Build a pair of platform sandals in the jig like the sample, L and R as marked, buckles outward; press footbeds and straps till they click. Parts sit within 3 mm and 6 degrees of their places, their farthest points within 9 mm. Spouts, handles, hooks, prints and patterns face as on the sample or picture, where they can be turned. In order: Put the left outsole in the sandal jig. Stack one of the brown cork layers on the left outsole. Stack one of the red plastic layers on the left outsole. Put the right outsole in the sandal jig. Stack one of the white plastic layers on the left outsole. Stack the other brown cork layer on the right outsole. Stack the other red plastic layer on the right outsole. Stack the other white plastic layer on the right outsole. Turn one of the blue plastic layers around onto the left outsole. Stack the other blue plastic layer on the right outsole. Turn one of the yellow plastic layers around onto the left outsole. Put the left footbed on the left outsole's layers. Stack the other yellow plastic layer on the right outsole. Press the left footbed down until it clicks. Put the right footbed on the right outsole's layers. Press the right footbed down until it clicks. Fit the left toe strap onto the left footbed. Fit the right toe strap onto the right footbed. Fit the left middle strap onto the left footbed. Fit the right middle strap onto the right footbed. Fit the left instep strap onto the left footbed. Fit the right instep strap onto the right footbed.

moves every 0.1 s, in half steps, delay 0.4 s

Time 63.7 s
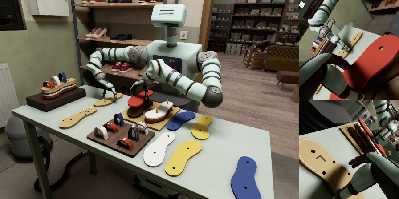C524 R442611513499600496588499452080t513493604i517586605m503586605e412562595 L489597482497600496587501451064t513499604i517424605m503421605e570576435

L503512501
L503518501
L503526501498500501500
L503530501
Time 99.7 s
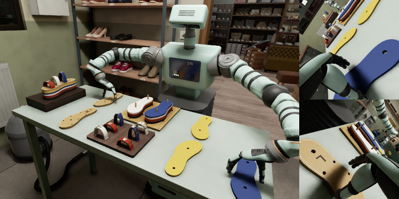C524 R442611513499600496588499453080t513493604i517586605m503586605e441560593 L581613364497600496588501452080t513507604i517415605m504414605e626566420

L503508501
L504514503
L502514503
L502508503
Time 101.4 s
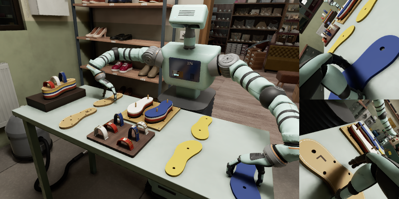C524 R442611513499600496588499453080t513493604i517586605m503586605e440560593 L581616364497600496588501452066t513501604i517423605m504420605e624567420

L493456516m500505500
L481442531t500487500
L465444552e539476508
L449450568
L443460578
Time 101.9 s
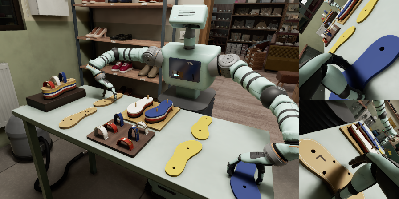C524 R442611513499600496588499453080t513493604i517586605m503586605e441560593 L580611365497600496588501452065t513499605i518423605m504420606e627565420

L440468582
L439474583
L437478584
L437482584
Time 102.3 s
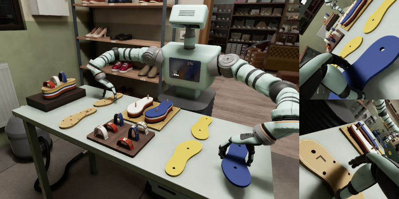C524 R442611513499600496588499453080t513493604i517586605m503586605e441560593 L571602376498600496588500452065t513499604i518424605m504420605e635561422

L437484584
L437486584
L437488584
L437490584
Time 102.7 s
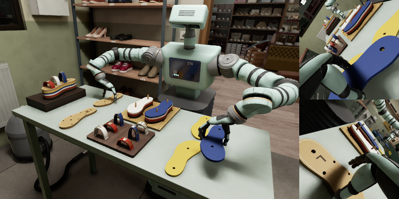C524 R442611513499600496588499453080t513493604i517586605m503586605e441560593 L556597396498600496588500452065t513499604i518424605m504420605e637560423

L437490584501502502500
L437490584
L437492584e447500486
L439494583501500502500
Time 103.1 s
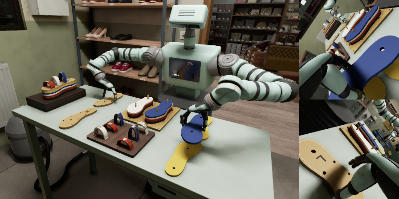C524 R442611513499600496588499453080t513493604i517586605m503586605e441560593 L543595412498600496588500452065t513499604i518424605m504420605e631560421

L440494584
L440496584
L439496583
L439496583
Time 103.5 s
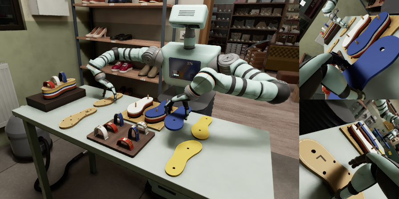C524 R442611513499600496588499453080t513493604i517586605m503586605e441559593 L529594431498600496587500451065t513499604i518424605m504420605e619560418

L439496583
L440498582
L440498582t501487500
L440500582
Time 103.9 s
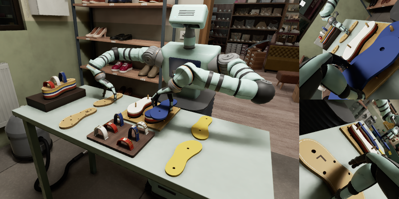C524 R442611513499600496588499453080t513493604i517586605m503586605e441559593 L514593449498600496587500451065t513499604i518424605m504420605e601560417

L441502579
L452504566
L464506550502500503500
L478508531
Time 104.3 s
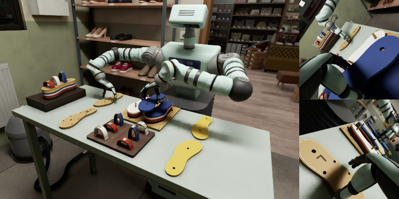C524 R442611513499600496588499453080t513493604i517586605m503586605e441559593 L500593467498600496587500451065t513499604i518424605m504420605e581559421

L491508517
L499504507
L501500502
hold
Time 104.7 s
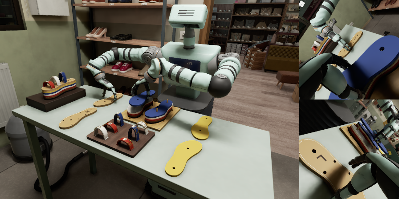C524 R442611513499600496588499453080t513493604i517586605m503586605e440559593 L490596481497600497587501451065t513499604i518424605m504420605e569559426

hold
L503500501
L503504498498500501500
L503508498
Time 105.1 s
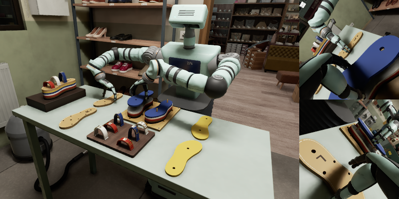C524 R442611513499600496588499453080t513493604i517586605m503586605e441559593 L489597482496600497587502451065t513499604i518424605m504420605e568560427

L503510501
L503512501
L503514501
L503520501
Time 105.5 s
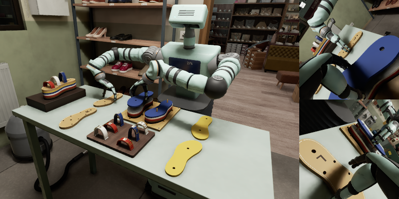C524 R442611513499600496588499453080t513493604i517586605m503586605e441559593 L489598482496600496587502451065t513499604i518424605m504420605e569561427

L503524501
L503516501
hold
hold
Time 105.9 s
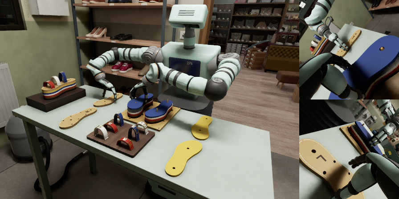C524 R442611513499600496588499453080t513493604i517586605m503586605e441559593 L489603482496600496587502451065t513499604i518424605m504420605e569564427

hold
Lt500494501i500504500m500502500
L503498501t499500500i500501500m500501500
Lt500501500i500499500m500499500
L503496501t500501500i500498500m500498500
L503484501t500501500i500497500m500497500
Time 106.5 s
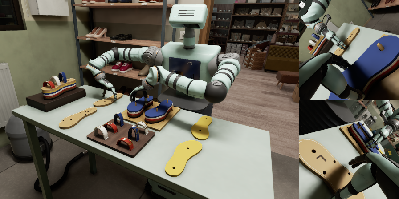C524 R442611513499600496588499453080t513493604i517586605m503586605e441559593 L489605482496600496587502451065t513499604i518423605m504420605e569566428

L503468501t500502500i500497500m500497500
L504452500500494500500t500506500i500493500m500494500e494474497
L507440501501488497500m500496500
L509428500500482496500m500499500
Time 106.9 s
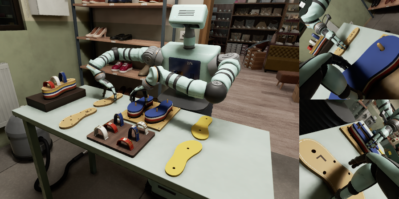C524 R442611513499600496588499453080t513493604i517586605m503586605e440559593 L489605482496600496587502451069t513501604i518422605m504419605e569565427

L510422497498480497500
L511428499500480496500
L509436500500478496500
L508444498498478497500
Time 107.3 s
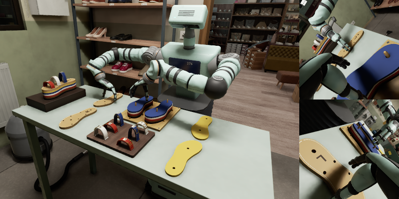C524 R442611513499600496588499453080t513493604i517586605m503586605e441560593 L490591481498600496591500459081t513508604i518414605m504414606e568555426

L508450498498478497500
L509456500500478496500
L509462500500478496500
L507466501498478497500
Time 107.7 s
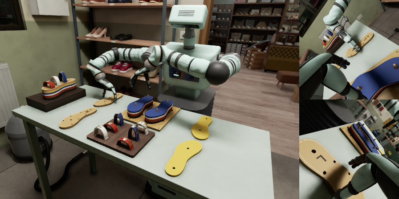C524 R442611513499600496588499453080t513493604i517586605m503586605e440560593 L491579481501600495596497472081t513508604i518414605m504414606e568540427

L506470499498478497500
L506474499498478497500
L507478501498478497500
L505480502498480497500
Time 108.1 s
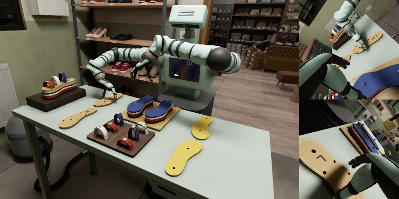C524 R442611513499600496588499453080t513493604i517586605m503586605e440560593 L493570480505600495599494489081t513508604i518414605m504414606e568529430

L504482503498480497500
L504486503496478497500
L504488503496478497500
L504488503498478497500
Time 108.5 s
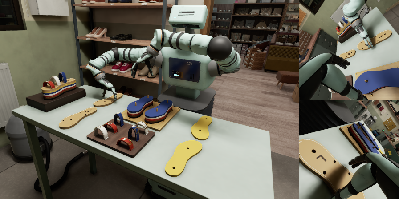C524 R442611513499600496588499453080t513493604i517586605m503586605e440560593 L494565480509599495599491506081t513508604i518414605m504414606e567520433

L504490503496478497500
L502492503496478497500e488482520
L502492503496480497500
L500494504496480497500
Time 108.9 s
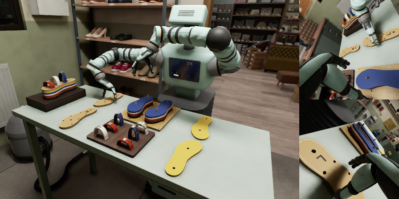C524 R442611513499600496588499453080t513493604i517586605m503586605e440560593 L494562481512599495597489523081t513508604i518414605m504414606e566513438

L499496503496478497500
L499496503497478499500
L499498503497478499500
L499498503496478497500
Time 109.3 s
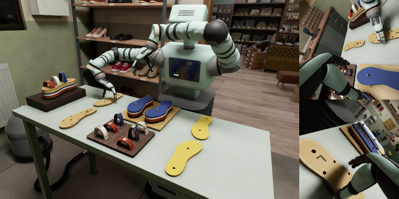C524 R442611513499600496588499453080t513493604i517586605m503586605e440559593 L494561481516599495590488541081t513508604i518414605m504414606e564508443

L500500504496480497500
L499500503496480497500
L499500503496478500500
L500500500496478500500
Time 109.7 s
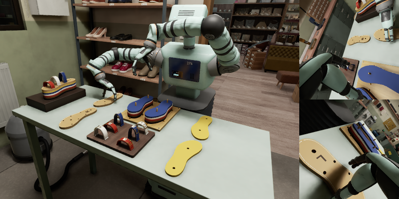C524 R442611513499600496588499453080t513493604i517586605m503586605e440559593 L493561482518598496583487554081t513508604i518414605m504414606e562503450

L500502500496478497500
L500502500496478500500
L499504498496480500500
L499504498496480500500
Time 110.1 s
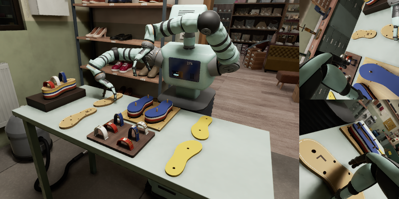C524 R442611513499600496588499453080t513493604i517586605m503586605e440559593 L492562482520598496573488568081t513508604i518414605m504414606e559500456

L501504497496478500500
L502504495496478500500
L502504495496480500500
L502506492496480500500
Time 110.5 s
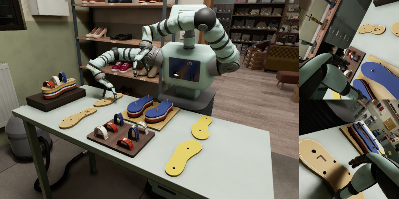C524 R442611513499600496588499453080t513493604i517586605m503586605e440559593 L491563482521598496560490579081t513508604i518414605m504414606e557498462

L502504492496478500500
L503504494497484499500
L504500495498492501500
hold
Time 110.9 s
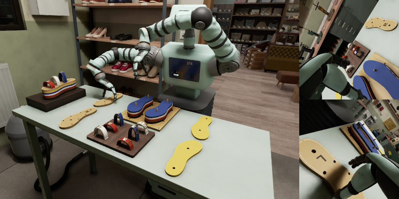C524 R442611513499600496588499453080t513493604i517586605m503586605e440559593 L491565480522598497546492588081t513508604i518414605m504414606e555497467

hold
hold
L514498480
L527498455500498500500
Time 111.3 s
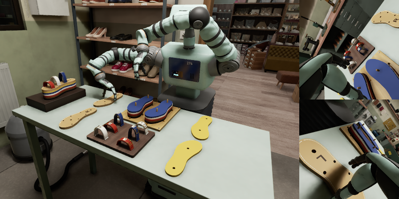C524 R442611513499600496588499453080t513493604i517586605m503586605e440559593 L491566479522597497537494593081t513508604i518414605m504414606e554497470

L538496433498486501500e529498454
L544496420497474504500
L547498416497468504500
L547498416497464502500
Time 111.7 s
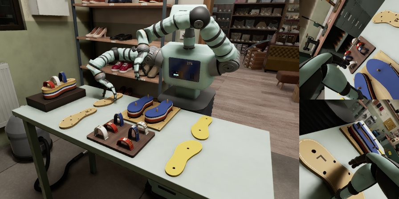C524 R442611513499600496588499453080t513493604i517586605m503586605e440559593 L494566474522598497537494593081t513508604i518414605m504414606e557496466

L547498416497464502500
L549500415496464505500
L549504413496462505500
L548508413495464503500
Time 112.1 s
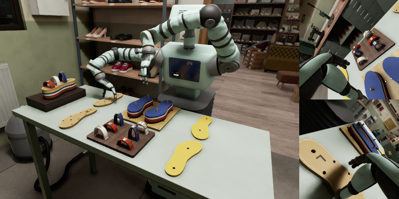C524 R442611513499600496588499453080t513493604i517586605m503586605e440559593 L503566456520598501514496599081t513508604i518414605m504414606e565494457

L547512416495464503500
L547514416496464505500e520518466
L548520418496464505500e516522463
L546526419495464503500e512524468
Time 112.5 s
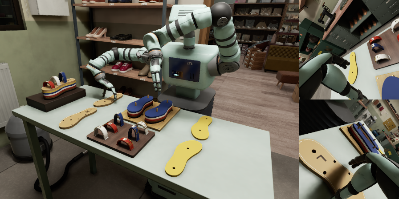C524 R442611513499600496588499452080t513493604i517586605m503586605e440560593 L512567439517599503490498599081t513508604i518414605m504414606e572494451

L544532423495464503500
L543542425496464505500
L539550430496464505500
L538560437496464505500
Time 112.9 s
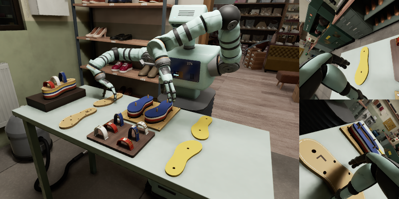C524 R442611513499600496588499453080t513493604i517586605m503586605e440559593 L522572420512599505462500593081t513508604i518414605m504414606e577498443

L532570447496464505500
L527578458496464505500
L519582469496466505500
L516582480497470502500
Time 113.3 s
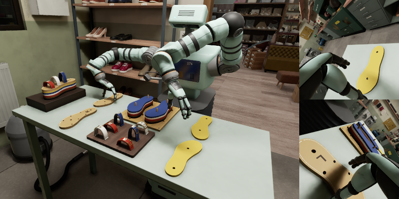C524 R442611513499600496588499452080t513493604i517586605m503586605e441560593 L530583403508600505438501578081t513508604i518414605m504414606e577506436

L510568490497482502500
L505552497499492503500
L503534501
L503520501
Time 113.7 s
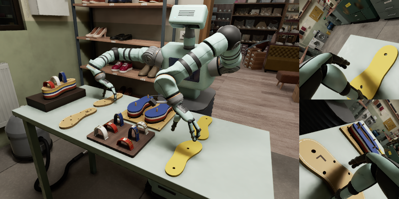C524 R442611513499600496588499452080t513493604i517586605m503586605e441560593 L535601394504600505419501559081t513508604i518414605m504414606e572519431

L503508501
hold
hold
L503506501
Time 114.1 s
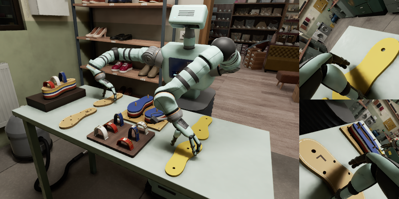C524 R442611513499600496588499453080t513493604i517586605m503586605e441560593 L536612393503600504416500554081t513508604i518414605m504414606e570525430

L502516499
L502516499
L503510501
hold
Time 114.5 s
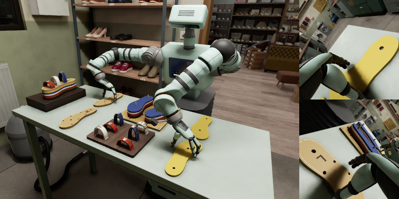C524 R442611513499600496588499453080t513493604i517586605m503586605e441560593 L536613393503600504416500554081t513508604i518414605m504414606e570526430

hold
hold
L502504499t500496500i500501500m500503500
Lt500494500i500503500m500505500
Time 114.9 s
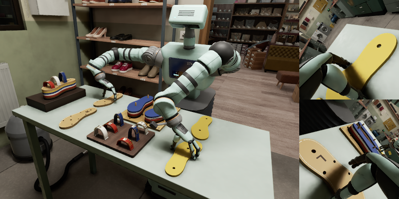C524 R442611513499600496588499453080t513493604i517586605m503586605e441560593 L536616393503600504416501554081t513508604i518414605m504414605e569528429

Lt500494500i500504500m500506500
Lt500494500i500505500
Lt500493501i500505500m500507501
Lt500493500i500506500m500507501
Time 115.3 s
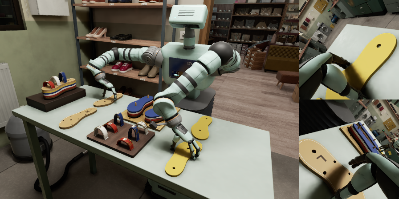C524 R442611513499600496588499453080t513493604i517586605m503586605e440560593 L536616393504600504416501554078t513505604i518415605m503414605e569528429

Lt500493500i500506500
L503502501t500493500i500506500
L503494501t500499500i500507500m500501500
L502484503500500500500t500495501i500503501m500502501
L496472514500510500500t500490501i500505501m500503500
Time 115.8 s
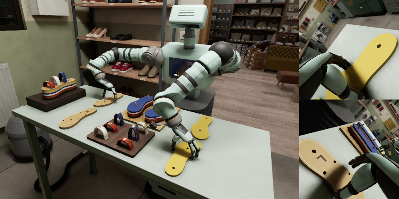C524 R442611513499600496588499453080t513493604i517586605m503586605e440560593 L536616393503600504416501554069t512501604i518420605m503418605e569528429

L491464528500522500500t501484501i500507501m500504501
L487460537500530500500m500505500
L482458542501534502500i500508500
L482460542501536502500t500487500
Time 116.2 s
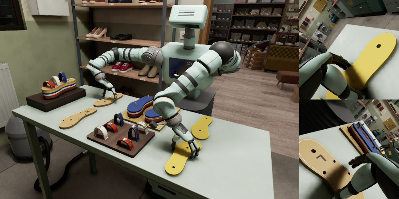C524 R442611513499600496588499453080t513493604i517586605m503586605e441560593 L535614393503600504416501555067t512500604i518423605m503419605e569525430

L482464542500538500500
L484468541500538500500
L483470539500536500500
L486474536500536500500
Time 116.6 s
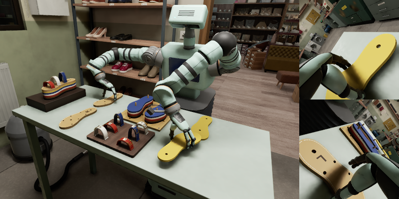C524 R442611513499600496588499453080t513493604i517586605m503586605e441560593 L531606401504600503432500573065t513498605i518423605m503419605e572516433

L486476533502536499500
L487478530501536502500
L489480529501538502500
L490482526500538500500
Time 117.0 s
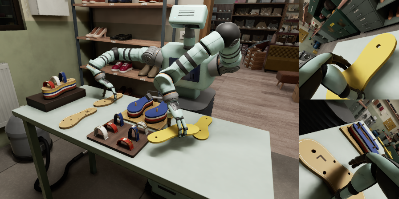C524 R442611513499600496588499453080t513493604i517586605m503586605e441560593 L527599410505600501456501590065t513499605i518423605m503419605e574509435

L490484524500536500500
L491486521500536500500
L495488519500538500500e527508483
L495488516501538502500
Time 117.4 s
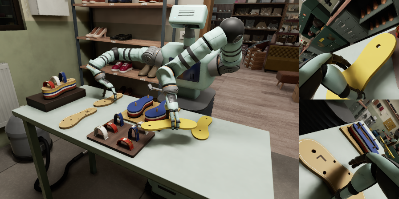C524 R442611513499600496588499453080t513493604i517586605m503586605e441560593 L524595417505600500487501599065t513499605i518423605m503419605e578506435

L496490514501536502500
L498492513500536500500
L499494514500538500500
L498496513501538502500
